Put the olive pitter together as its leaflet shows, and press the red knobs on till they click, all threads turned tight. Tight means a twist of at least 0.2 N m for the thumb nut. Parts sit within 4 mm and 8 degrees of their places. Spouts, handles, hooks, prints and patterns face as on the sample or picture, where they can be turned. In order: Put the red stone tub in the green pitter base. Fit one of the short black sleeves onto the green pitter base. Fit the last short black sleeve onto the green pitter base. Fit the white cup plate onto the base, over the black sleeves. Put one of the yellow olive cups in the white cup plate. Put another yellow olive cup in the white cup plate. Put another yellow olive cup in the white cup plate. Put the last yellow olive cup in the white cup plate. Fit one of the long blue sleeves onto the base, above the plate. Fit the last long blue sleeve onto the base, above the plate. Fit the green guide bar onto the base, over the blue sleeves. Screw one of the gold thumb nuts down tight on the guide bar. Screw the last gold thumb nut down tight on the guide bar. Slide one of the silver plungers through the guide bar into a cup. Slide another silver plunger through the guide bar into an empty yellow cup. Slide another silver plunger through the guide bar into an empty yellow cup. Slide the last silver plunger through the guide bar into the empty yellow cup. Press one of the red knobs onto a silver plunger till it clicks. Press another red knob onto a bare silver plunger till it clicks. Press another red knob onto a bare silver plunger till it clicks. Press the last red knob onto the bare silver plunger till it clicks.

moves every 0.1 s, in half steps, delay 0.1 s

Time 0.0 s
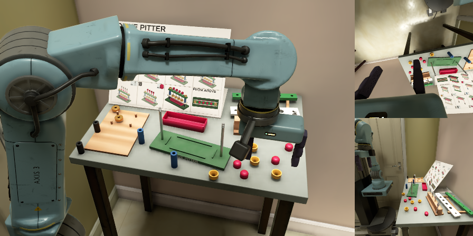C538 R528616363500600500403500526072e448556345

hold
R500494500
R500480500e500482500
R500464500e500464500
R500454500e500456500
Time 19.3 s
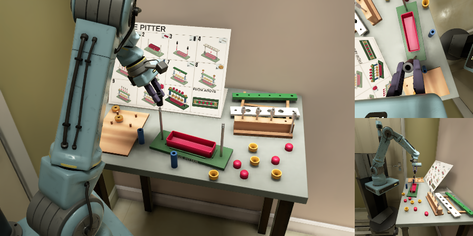C538 R479643452545587479457500410018e463551396

R497512500
R499512501
R500510500
R500510500
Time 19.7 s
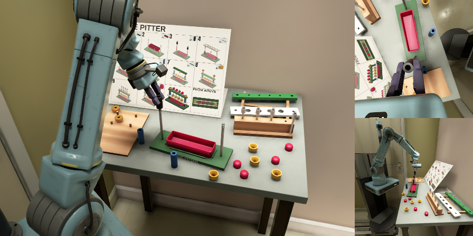C538 R479646452545587479457500410018e464552398

R500510500
hold
hold
hold
R500516500
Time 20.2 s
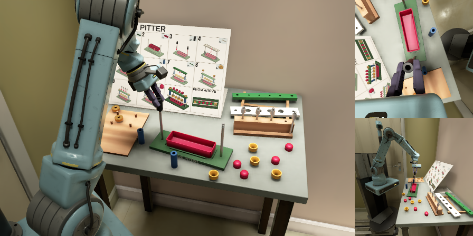C538 R479647452545587479457500410018e464553398

R500536500
R500556500
R500566500
R500572500500502500500e525538542
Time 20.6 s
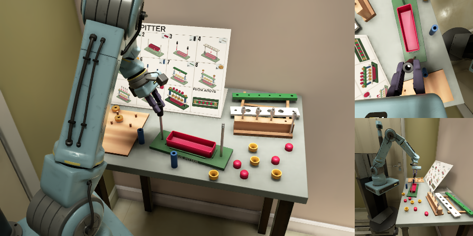C538 R479654452545587479457500410018e466555402

R500570500e525540542
R500570500500500500500
R499564501
R500548500
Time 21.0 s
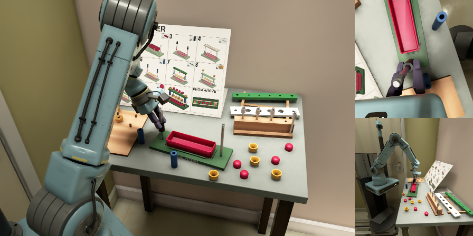C538 R479670452545587478456500410018e471564411

R500528500500500500509
R500512500
hold
R500500500
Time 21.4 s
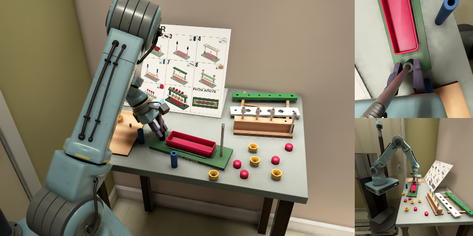C538 R479677452545586478456500410027e473568416

hold
hold
R499498499
R497496497
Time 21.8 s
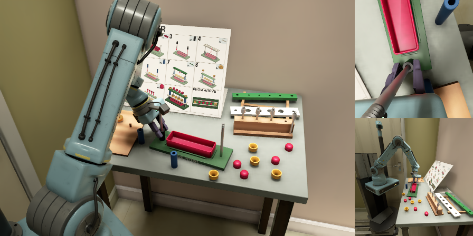C538 R479677452545586478456500410027e473568416

R492486500
R486474505
R476454512
R464442517
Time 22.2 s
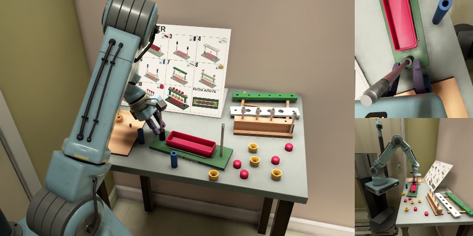C538 R477673453545586478456500410027e471566414

R447454519
R430474519
R417496520
R407506521e466518534
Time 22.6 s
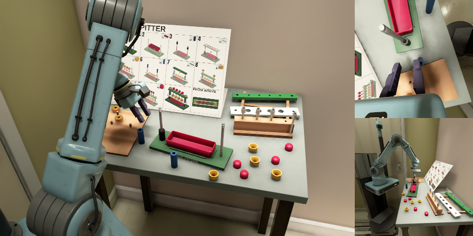C538 R464665457545587478456500410027e464562413

R404512521
R407512521500498500500
R407512521
R407514521
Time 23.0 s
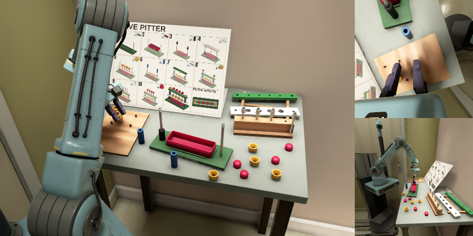C538 R442667462545586478457500410027e455567421

R419514518
R434512515
R452510510
R474506505
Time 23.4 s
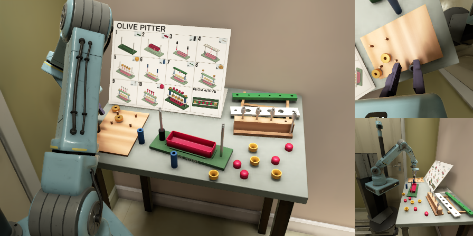C538 R425670465546586478457500410027e443573429

R489502502
hold
hold
hold
R500514500
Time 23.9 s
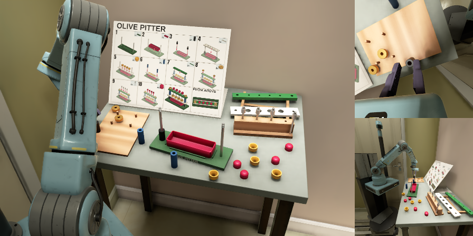C538 R423670466545586478457500410027e443574430

R500526500
R501530501
R503528503e507520516
R503526503
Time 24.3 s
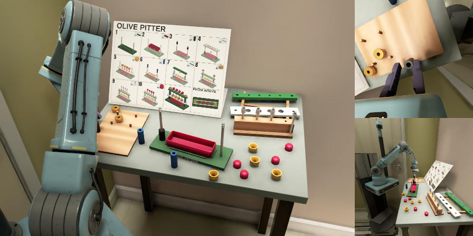C538 R423675466545586478457500410027e443576432

R500520503
R499510501
hold
hold
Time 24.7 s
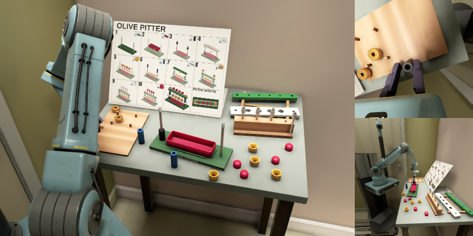C538 R423679466545586478457500410027e443579434

R500500500500500500489
hold
hold
hold
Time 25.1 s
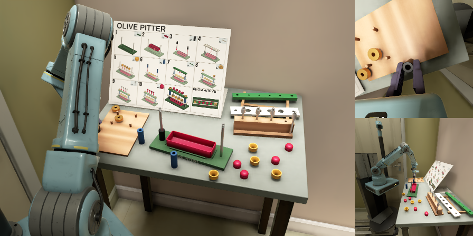C538 R424679466545586478457500410018e443579434

hold
R500500500500500500497
hold
hold
R500484500
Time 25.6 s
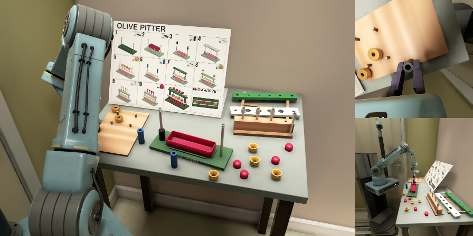C538 R424679466545586478457500410018e443579434

R503466497
R514448495
R530436491
R552432482
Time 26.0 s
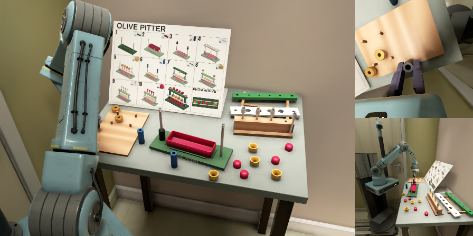C538 R425672466545586478457500410018e444575431

R567434476
R575436474
R575438474e536452436
R576444473
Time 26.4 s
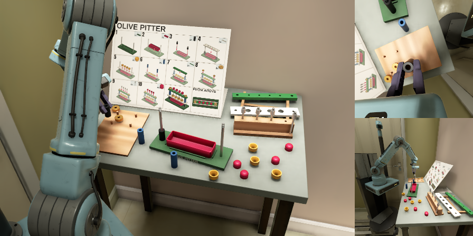C538 R441656461545587479457500410018e453560414

R580450472
R585454470
R587460468
R587468471
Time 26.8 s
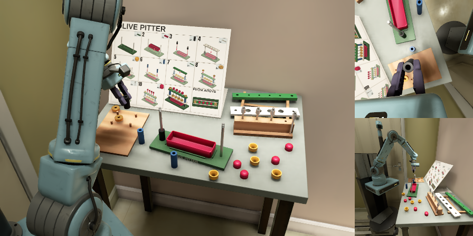C538 R457646455545587478457500410018e457553403

R589474469
R595480467
R593486468
R593490468
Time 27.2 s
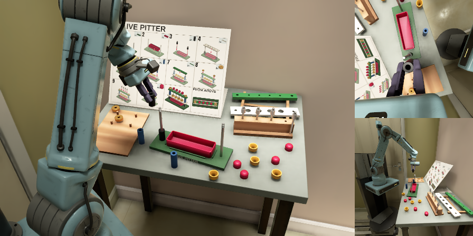C538 R479639447545587478457500410018e461548390

R595492467
R595498467
R593506468e532502478
R593512468
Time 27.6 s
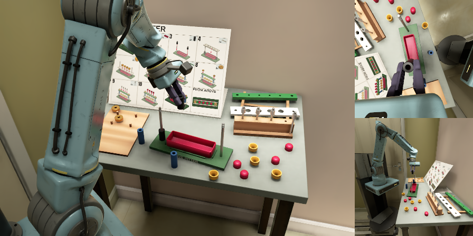C538 R498638440545587478457500410018e464547385

R593516468
R583516472
R569514477
R546508485
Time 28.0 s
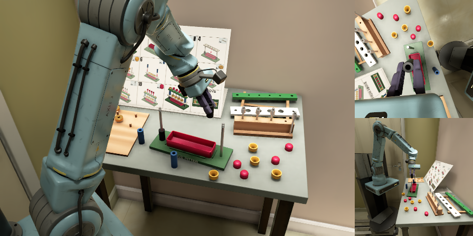C538 R519642433545587478457500410018e473549382

R529504490
R513502493
hold
hold
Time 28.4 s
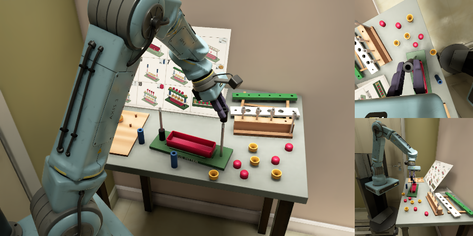C538 R525643431545587478457500410018e475549381

hold
R499502501
R499506501
R499510501
R499512499
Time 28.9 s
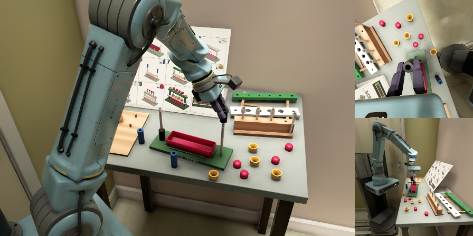C538 R525644431545586478457500410018e475550382

R499512499
R500512500
R500510500
R500506500
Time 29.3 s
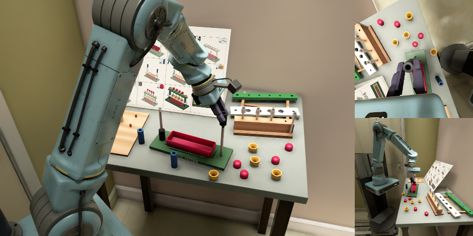C538 R524647431545586478457500410018e476550383

hold
hold
R500518500
R500538500
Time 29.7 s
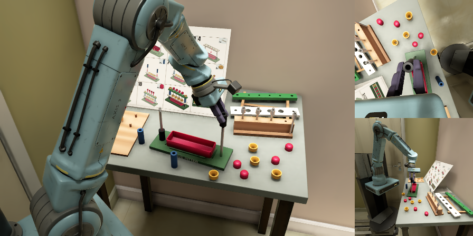C538 R524647431545586478457500410018e477551383

R501554501
R500566500
R500570500e536532530
R500572500500502500500e537536531
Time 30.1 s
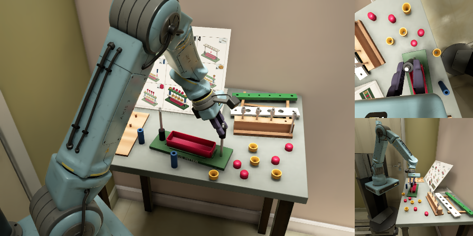C538 R524662431545586478457500410018e484557389

R500568500e531536534
R499562501e526532531
R500548500
R500530500500500500509
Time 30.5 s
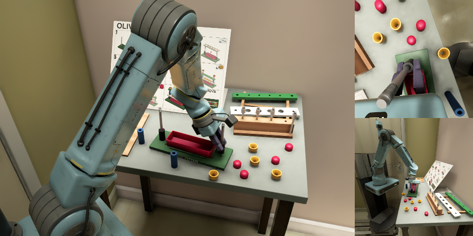C538 R524676431545586478456499410018e490564396

R500512500
R500504500
R500500500
hold
hold
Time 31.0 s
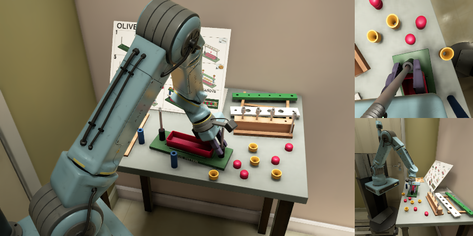C538 R524677431545586478456499410027e490565397

R499498499
R497496497
R492486500
R484472507
R474452513
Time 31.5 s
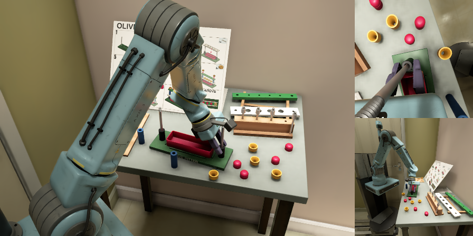C538 R523676430545586478456500410027e489564396

R472440520500498500500
R483446532501496501500
R501460545501494501500
R520472560501492504500
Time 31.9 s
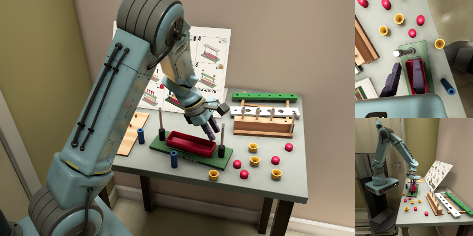C538 R519664435545587479458500409027e483558393

R534476572503490506506
R547478580503488506500
R554478584503486506512e536536524
R559478581501484507500
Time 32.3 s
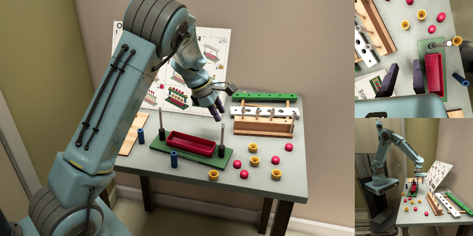C538 R526659450544588483464500407033e486562397

R568480573501484507511
R574490568504484507500
R579506558504486507506
R582528550503486506500
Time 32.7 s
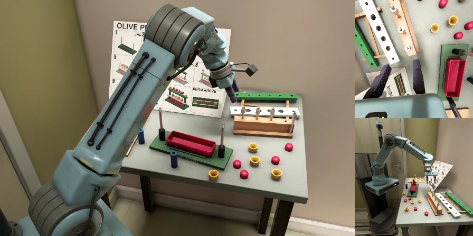C538 R542655469539591490477500403052e497575405

R578548540501486504500
R573562528501488504500
R569570521501490504500
R559566516501492504500
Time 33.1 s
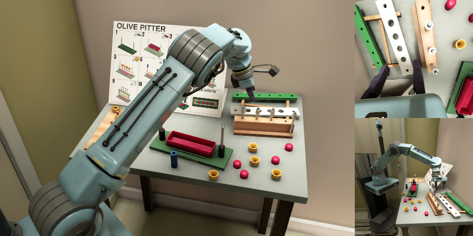C538 R557664476537593494485499401054e504588410

R546554512501494501500
R534538507500496500500
R520524504500496500500
R508512503
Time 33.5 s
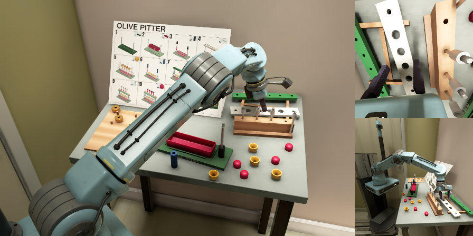C538 R568676479535594496490499400054e510604414

hold
R500500500
hold
hold
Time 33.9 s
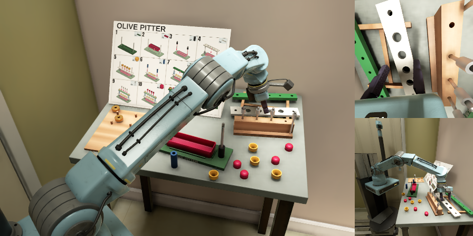C538 R568677479535594496491499400054e510604414

R501510501
R500522503
R500524503
R501518504
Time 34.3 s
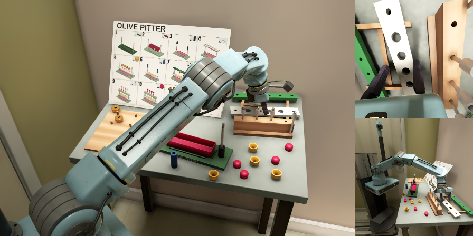C538 R569680479535594496491499400054e510606414

R501510504
hold
hold
R499500499500500500485
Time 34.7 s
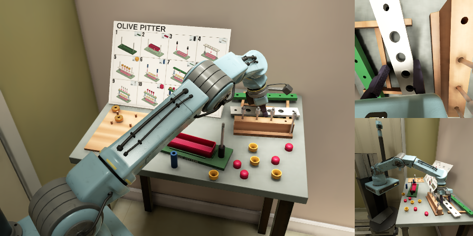C538 R569682480535594496491499400054e511608415

hold
hold
hold
hold
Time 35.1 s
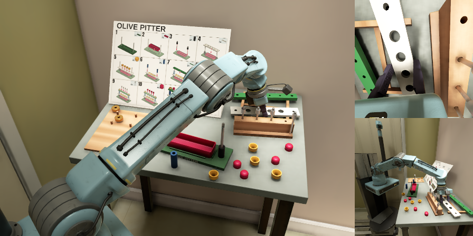C538 R569682480535594496491499400043e511607415

hold
R500500500500500500494
hold
hold
hold
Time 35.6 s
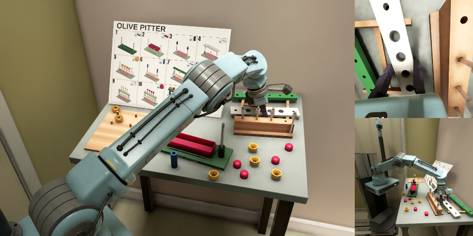C538 R569682480535594496491500400043e511607415

hold
R500482500
R500460500e500484492
R497434497
R495416494
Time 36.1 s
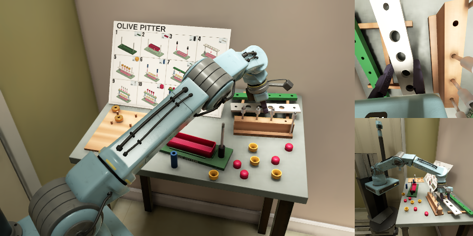C538 R568677480535594496491499400043e510606414

R485406492500502500500
R478408488500504500500
R468412480500506500500
R456416473500506500500
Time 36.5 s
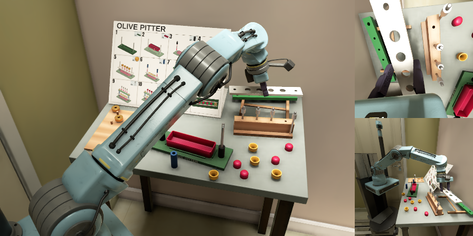C538 R565657477535594496489500401043e507594411

R440430465500508500500
R428446458501512501500
R417466449499514501500e462424448
R409484443499514501500
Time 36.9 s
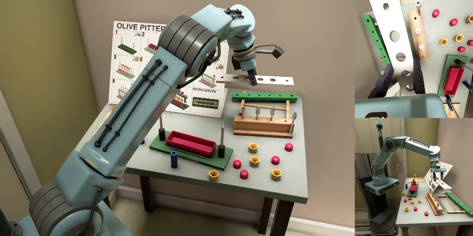C538 R549642468534594493480500402043e497572399

R406496443500514500500
R403500443500514500500
R403504443499514501500
R406510443500514503500
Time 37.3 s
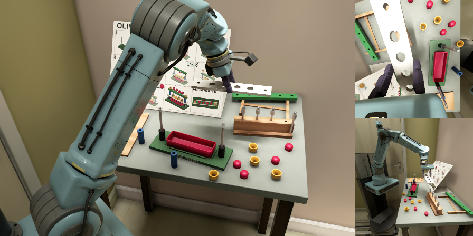C538 R528641455534594490471500404043e486558390

R406514443501514501500
R409518446500514500500
R418520453499512501500
R432520459499510501500e472484482
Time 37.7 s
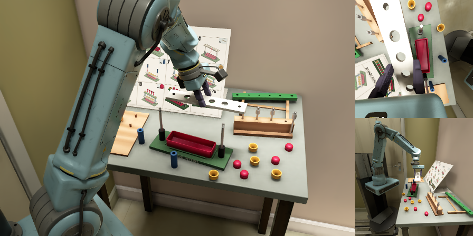C538 R510644444532594487462500407043e477552385

R453514470500508500500
R471508483
R486504494500502500500
hold
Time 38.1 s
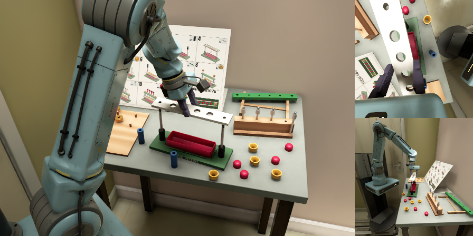C538 R500647439531594486458500409043e472549382

hold
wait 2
R500504500
R500508500
R500510500
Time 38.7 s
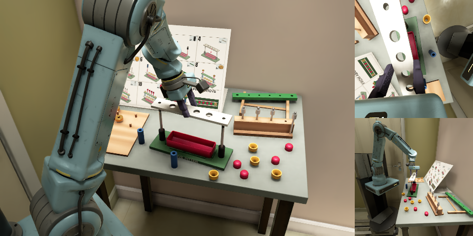C538 R500648439531594485457500410043e472549383

R500510500
R500510500
R500510500
R500510500
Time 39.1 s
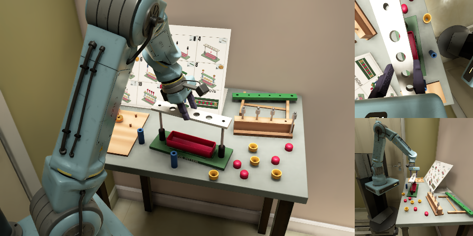C538 R500650439531594485458500409043e473550384

hold
hold
hold
R500516500
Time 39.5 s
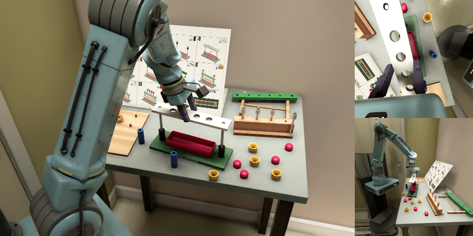C538 R500651439531594485457500409043e474550384

R500532500
R500550500
R500560500
R500562500
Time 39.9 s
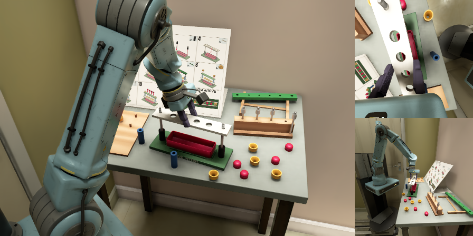C538 R500658439531594485457500410043e477553388

R500556500
R499542501
R500526500500500500510
R500512500
